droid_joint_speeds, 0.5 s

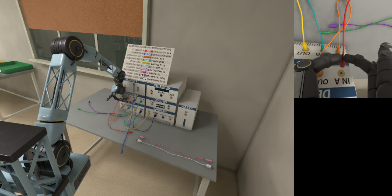R joints -4 29 -18 98 24 45 -109, 784 -77 150, 22 11 -97, 12 98 13, 3, tips 0 -15 157, 30 102 174, 0 11 161, -30 93 177. Torso joints 395. Base. Camera -340 -492 774, 88 13 -45, 16 -99 4

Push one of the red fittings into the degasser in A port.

[0.02, 0.04, 0.00, -0.10, 0.00, 0.09, 0.01, 1.00, 0.000, -0.002, 0.002, 0.000, 0.004, -0.002, 0.000, 0.006, 0.002, 0.000, 0.006, -0.003, 0.000, 0.000, 0.000, 0.000]
